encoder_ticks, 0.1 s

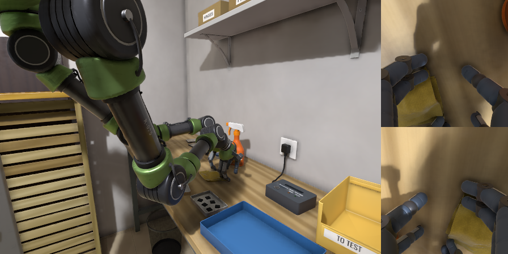R joints -15 17 86 157 57 28, 666 -111 824, 19 -5 -98, -97 14 -20, 44, tips 0 -31 145, 12 30 147, -12 30 147. L joints -19 37 57 18 -56 149, 710 -22 819, 5 2 -100, 71 -70 3, 44, tips 0 31 145, 12 -30 146, -12 -29 146. Torso joints 589. Camera -73 -571 1237, 70 68 -22, 69 -73 -2
1872,2245,3032,3834,2699,2365,44,0,-31,145,12,30,147,-12,30,147,1830,2467,2700,2249,1410,3738,44,0,31,145,12,-30,146,-12,-29,146,589

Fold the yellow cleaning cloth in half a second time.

1871,2245,3029,3830,2695,2368,45,0,-31,146,12,30,147,-12,32,148,1832,2467,2699,2251,1413,3734,44,0,32,145,12,-31,146,-12,-29,147,589
